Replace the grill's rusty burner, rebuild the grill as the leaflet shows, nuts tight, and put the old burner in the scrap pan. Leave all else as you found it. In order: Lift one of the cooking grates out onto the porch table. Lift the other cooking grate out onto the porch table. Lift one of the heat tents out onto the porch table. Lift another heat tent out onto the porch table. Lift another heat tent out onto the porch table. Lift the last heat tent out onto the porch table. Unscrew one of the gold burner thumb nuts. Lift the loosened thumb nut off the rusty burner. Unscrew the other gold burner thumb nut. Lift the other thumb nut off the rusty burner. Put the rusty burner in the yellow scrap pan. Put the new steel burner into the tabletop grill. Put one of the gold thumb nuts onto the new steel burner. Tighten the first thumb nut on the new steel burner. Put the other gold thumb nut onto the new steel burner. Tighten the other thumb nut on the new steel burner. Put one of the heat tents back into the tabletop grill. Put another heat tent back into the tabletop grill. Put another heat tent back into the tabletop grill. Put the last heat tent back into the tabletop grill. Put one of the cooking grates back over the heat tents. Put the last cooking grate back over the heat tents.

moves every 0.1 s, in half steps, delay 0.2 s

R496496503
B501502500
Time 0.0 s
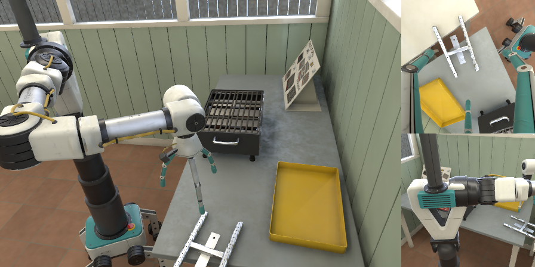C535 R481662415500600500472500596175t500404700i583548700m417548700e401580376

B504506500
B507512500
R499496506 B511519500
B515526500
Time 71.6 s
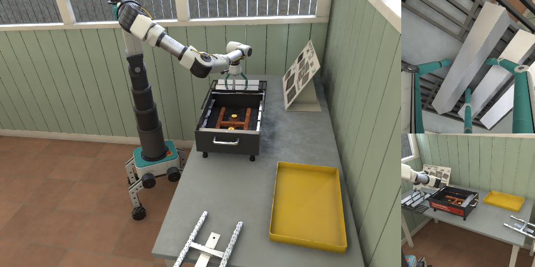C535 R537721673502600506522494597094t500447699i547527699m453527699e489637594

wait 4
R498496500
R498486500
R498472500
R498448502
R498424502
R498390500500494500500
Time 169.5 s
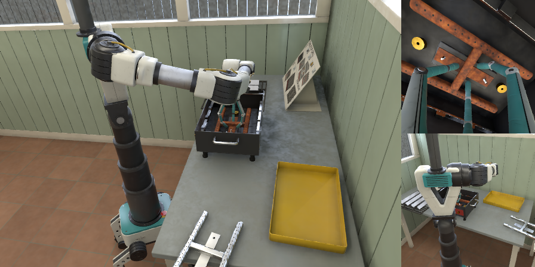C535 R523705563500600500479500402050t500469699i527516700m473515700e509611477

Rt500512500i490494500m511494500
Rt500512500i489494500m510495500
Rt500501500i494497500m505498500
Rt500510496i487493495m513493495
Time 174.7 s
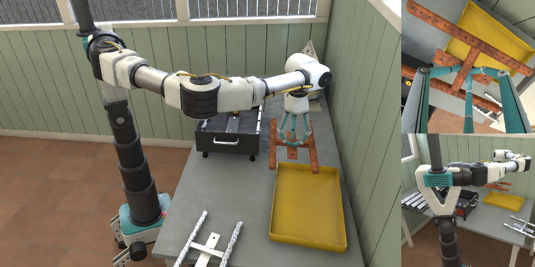C535 R571669467499600501475500403013t500476698i507505696m496505696e491590425

R535608423
R520634454
R506644479
R499632494t500534486i498480495
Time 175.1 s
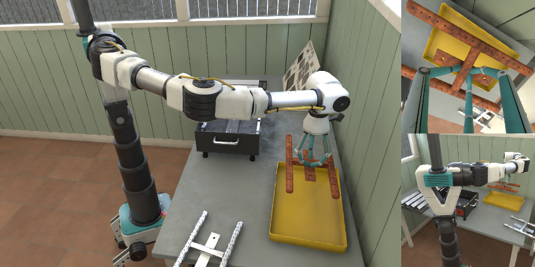C535 R580678447499600501473501404013t500476698i507505696m496505696e493594428

R496606501
R494572503
R494538503
R494514503
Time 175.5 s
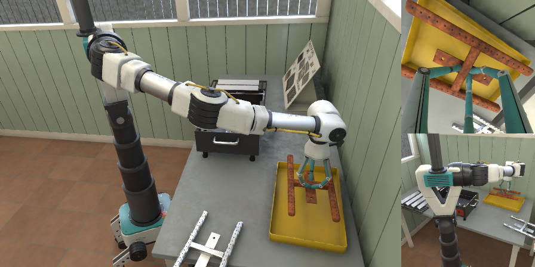C535 R582700444499600500473500404013t500477698i507505696m496505696e495603433

hold
hold
hold
hold
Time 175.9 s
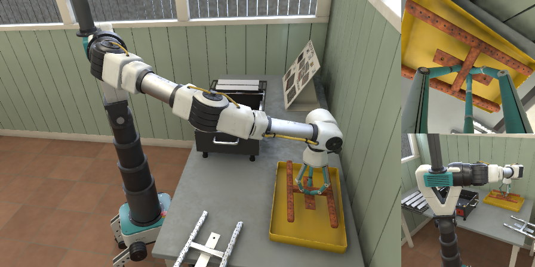C535 R582706444500600500474500404013t500476698i507505696m496505696e495606434

hold
hold
R494492503
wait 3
R493508505497508496500
R489526506495514495500
R489548506
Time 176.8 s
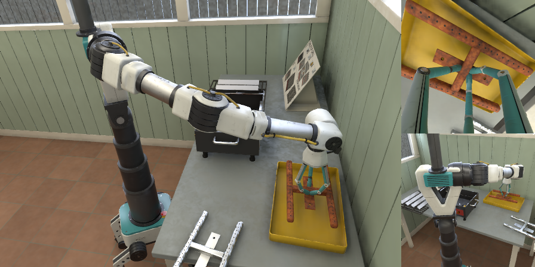C535 R581706444500600500473500404013t500476698i507505696m496505696e495606434

R491560504
R494558503
R494548501
R496534503
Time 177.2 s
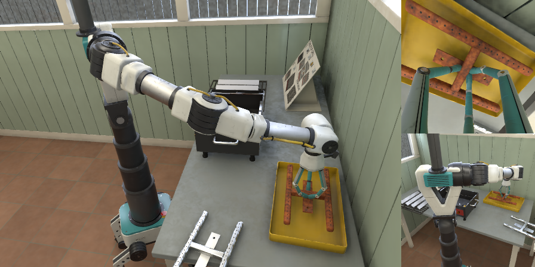C535 R581712445502600498468499405013t500476698i507505696m496505696e495609435

R494526503
hold
R494508503t500526491i494491497m507489495
Rt500509498i499495499m501494499
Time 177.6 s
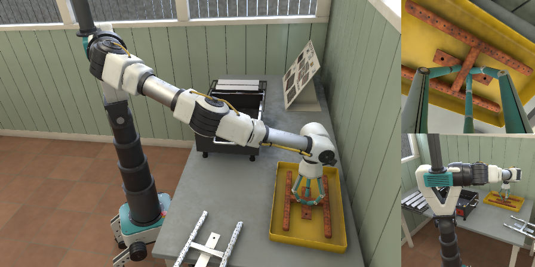C535 R581720445502600498468499405013t500476698i507505696m496505696e496613438

Rt500499500i501500500m499500500
Rt500498500
Rt500498500i502500500m498500500
Rt500498500i503500500m497500500
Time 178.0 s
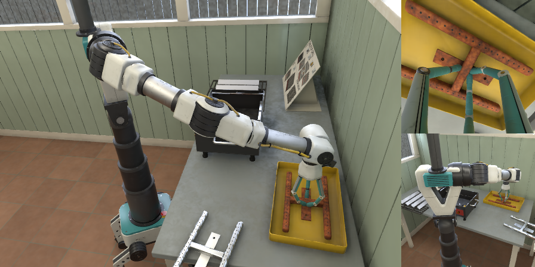C535 R581721445502600498468499405015t500475698i507506696m496507696e496614438

Rt500494500i508503501m491503501
Rt500489501i517508502m479509503
Rt500487501
Rt500489502i509505502m489505502
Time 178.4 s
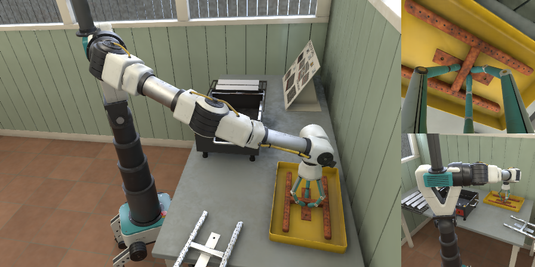C535 R580721445502600498468499405027t500470698i514508697m489509696e496614438

Rt500492502i503502501
Ri502501501m499500501
Rm499500500
Rt500497501
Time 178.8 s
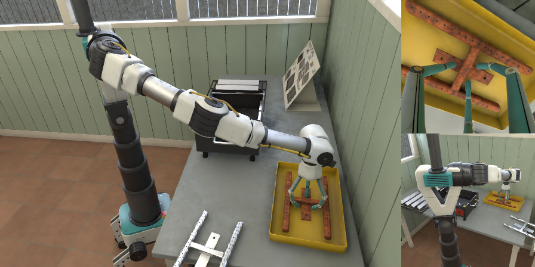C535 R580721445502600498468499405055t500460700i526515699m474516699e495614438

Rt500498501
Rt500499500
R496498503t500499500
R496488503
R496470503t500499500
R498440500t500501500
R496408501t500504500
R485376495t500506500
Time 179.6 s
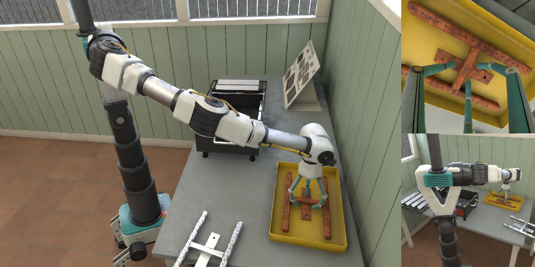C535 R580719445502600498468499405056t500459700i527515700m473516699e495613438

R470356489500502500500t500506500
R439362474t500505500e450424411
R407384460500504502500
R372424444
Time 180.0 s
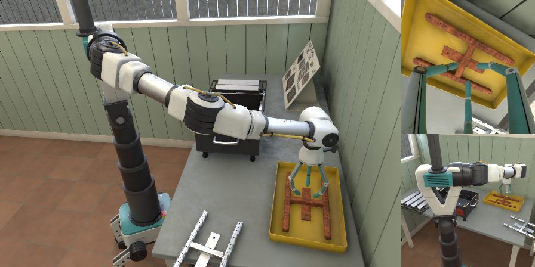C535 R579701444503600498467499406051t500466700i527515700m473516699e492604430

R348458432503506504500
R332482422503506504500
R326492421503506504500
R324496422503506504500
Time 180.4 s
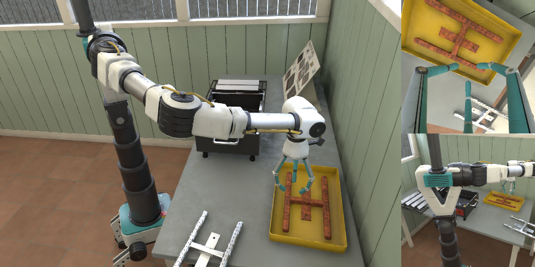C535 R564690436503600498466499406050t500468700i527515700m473516699e478594412

R324496422503506504500
R326496421503506504500
R326496421502506502500
R326496421502506502500e345448465
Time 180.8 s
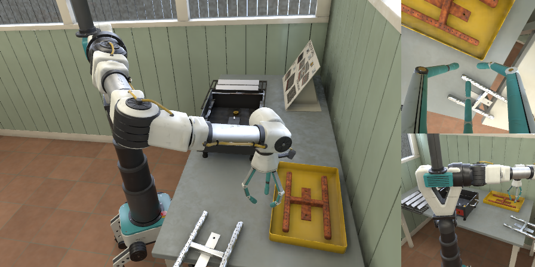C535 R534689422502600499462499407050t500468700i527515700m473516699e455588398

R326498421502506502500
R330506425
R337520429503504504500
R366546443
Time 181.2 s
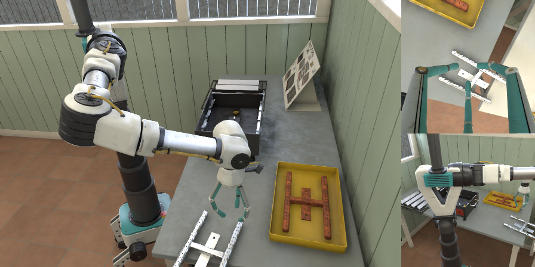C535 R507689409501600499459500409050t500468700i527515700m473516699e430580391

R401570457500502502500e456492502
R441580474
R469576487
R487552496
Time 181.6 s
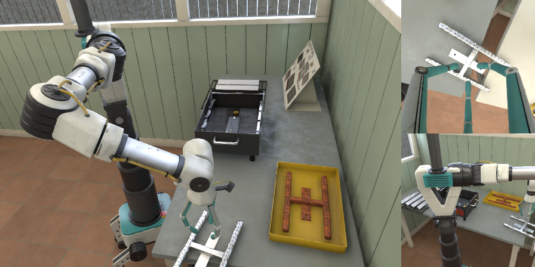C535 R487697401500600500458500409050t500468700i527515700m473516699e414573391

hold
R498510502
hold
hold
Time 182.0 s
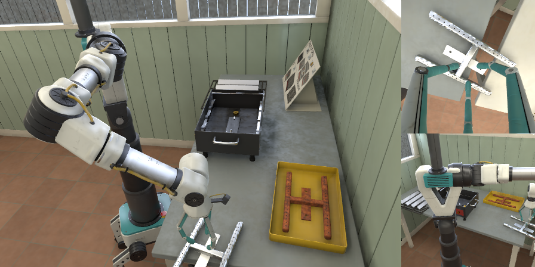C535 R485705399500600500458500409050t500468700i527515700m473516699e416575390

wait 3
R501498504
R503500504
hold
hold
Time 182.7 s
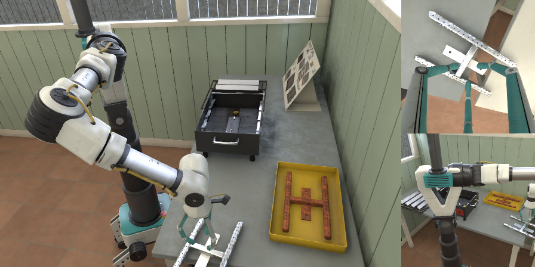C535 R485705399500600500458500409050t500468700i527515700m473516699e416575390

hold
hold
R502512502
R504530501
R504552501
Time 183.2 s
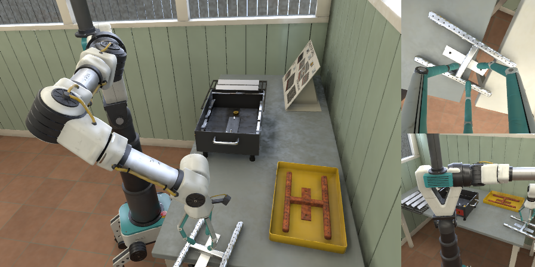C535 R485706399500600500458500409050t500468700i527515700m473516699e417575390

R505566503
R500564502
R498554502
R498540502
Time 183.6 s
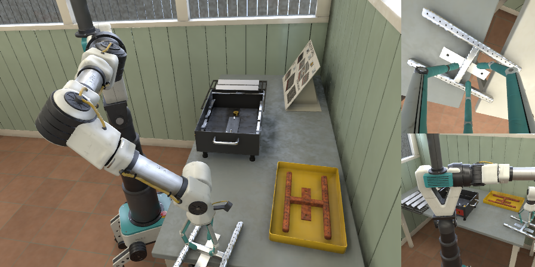C535 R486712399500600500458500409050t500468700i527515700m473516699e421578390

R498530502
R498518502
hold
hold
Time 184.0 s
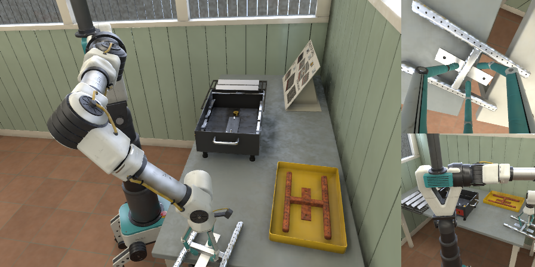C535 R486721399500600500458500409050t500468700i527515700m473516699e427580391

Rt500504500i497499500m502499501
R499498504t500509500i492496500m507496501
Rt500513500i489494500m510494500
Rt500513500i489494500m511493500
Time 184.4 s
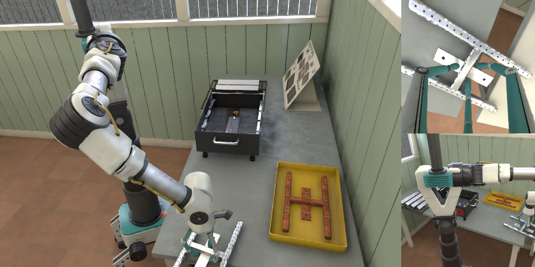C535 R486721399500600500458500409046t500471700i525515700m474515700e428581391

Rt500504499i498498499m503498499
Rt500511495i488492494m512492494
Rt500523490i476484487m525484487
Rt500530487i469480484m531480484
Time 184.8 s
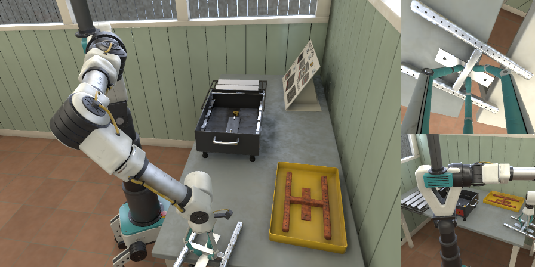C535 R486721399500600500458500409027t500478700i516510699m484510700e428581391

Rt500531488i479480489m520481489
Rt500530488i485479491m514480491
Rt500528489i486478491m513479491
Ri487477490m513478491
hold
Ri488477491m512478492
hold
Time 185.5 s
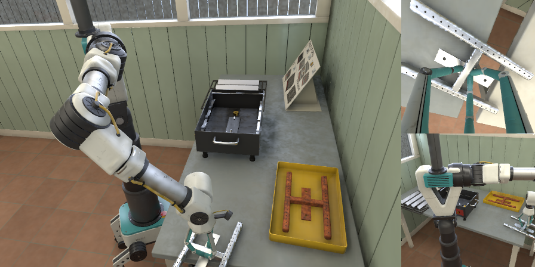C535 R486722399500600500458500409013t500480698i505508695m495508695e428581391

Ri489477491m510478492
Rt500530488i490477491m509478492
hold
R499494504t500531488i492477492m508478492
hold
Ri493476492m506478493
hold
Ri495476492m505478493
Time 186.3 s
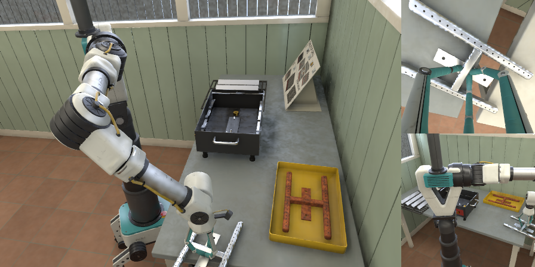C535 R486722399500600500458500409013t500478698i505506695m495506695e428581391

hold
Ri496476493m504477493
R496484503
R496468503e479498498
R496440503e459488497
R498408502e443478498
R498372502t500534487i496477493m503478494e429468500
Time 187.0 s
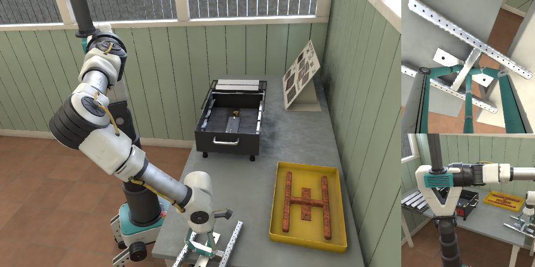C535 R486721399500600500458500409013t500477699i505505695m494505695e427580391

R498342502500498500500e413460503
R499322504e414460507
R499314508e421462510
R502324522500496500500
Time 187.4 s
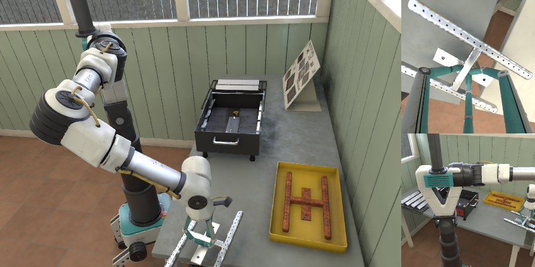C535 R486705399500600500458500409013t500477698i505505695m494505695e416575390

R506346544
R514384579500494502500
R525426615500494502500e532502496
R534460648500494502500e565520490
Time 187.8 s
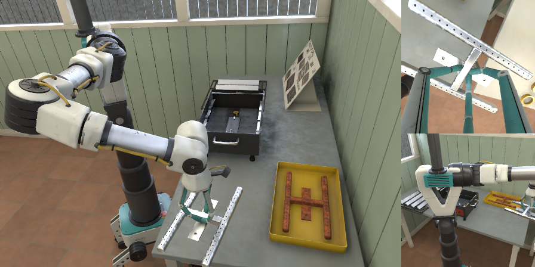C535 R487678401501600499460500408013t500477698i505505695m494505695e404569392

R538482670500494500500
R540490680500494500500
R539494684502492500500
R539496686502492500500
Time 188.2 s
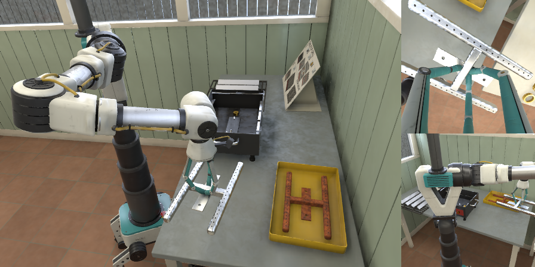C535 R491669421500600499463499407013t500477698i505505695m494505695e411570391

R539496686502492500500
R539496686502492500500
R539494686502492500500
R539494686
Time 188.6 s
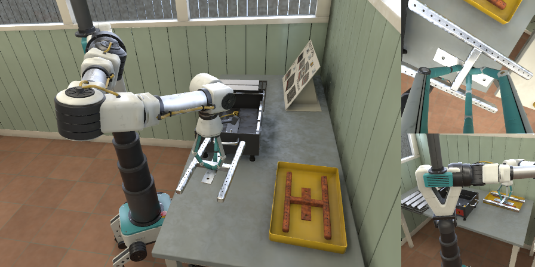C535 R497669449500600499466500406013t500477698i505505695m494505695e433577392

R537494686502494500500e674574585
R537494686500494500500e673562603
R537494686500492500500t500535486i496478494m502478494e663556617
R537494686500492498500e654546635
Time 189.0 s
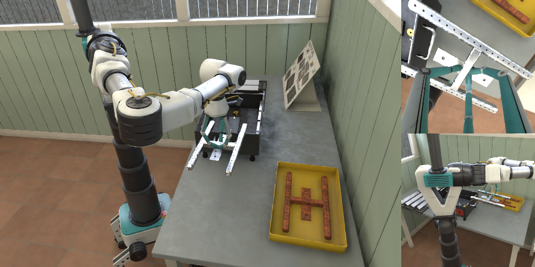C535 R504669477500600500470500405013t500477699i505505695m494505695e461590401

R537494684502492498500
R535494685502492498500
R537494684
R537494684502494498500
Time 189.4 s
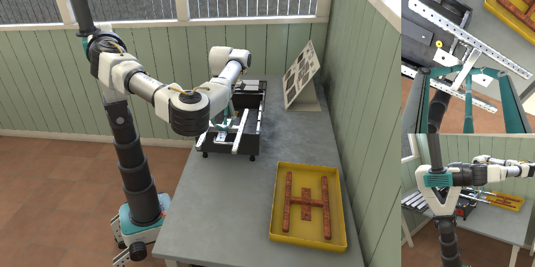C535 R510669506500600500474499404013t500477698i505505695m494505696e487598421

R537494686502494498500
R534498681
R533506673
R529528649
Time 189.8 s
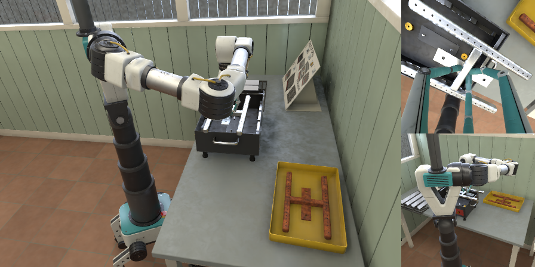C535 R517669534500600500477500403013t500477698i505505695m494505696e503603447

R520562614
R513596575
R505624538
R501626516
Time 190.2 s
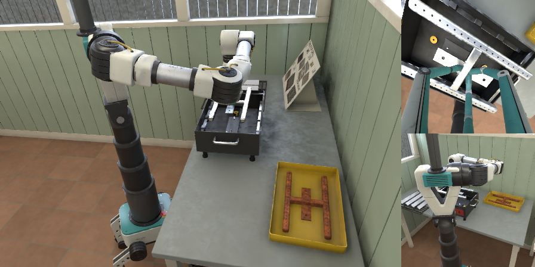C535 R522673558500600500478500402013t500477698i505505695m494505696e510606471

R498610502
R496576501
R496542501
hold
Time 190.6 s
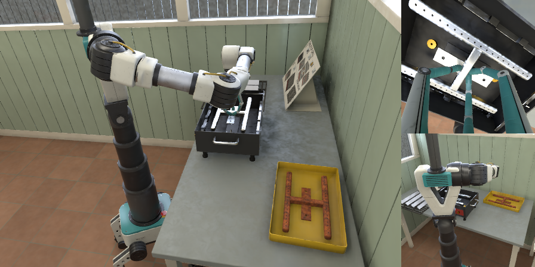C535 R523692563500600500478500402013t500477698i505505695m494505696e508614476

hold
R498498500500500500500
R498496500
hold
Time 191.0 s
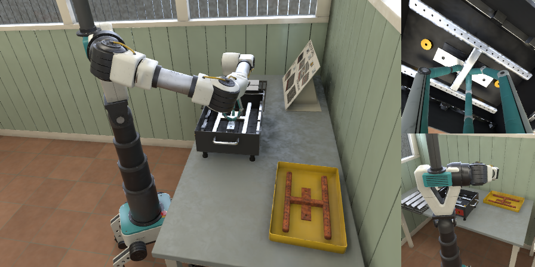C535 R523698563501600500478500402013t500477698i505505695m494505696e507617476

R496496501498498500500
R498498500
R498502500498496500500
R498506500
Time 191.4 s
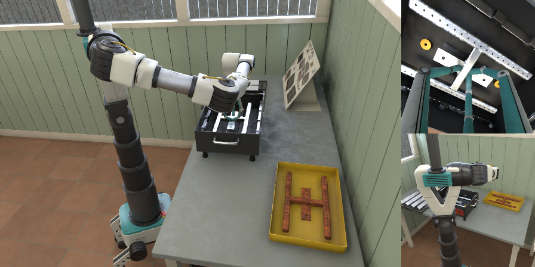C535 R523698563500600500478500402013t500477698i505505695m494505696e507617476

R498508500
R496510501500500500500
R496510501
R496510501
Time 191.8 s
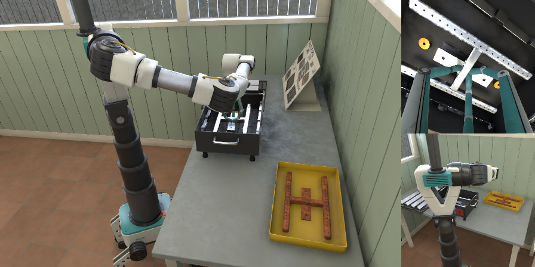C535 R523699563500600499480499402013t500477698i505505695m494505696e507617476

R498496500
hold
hold
hold
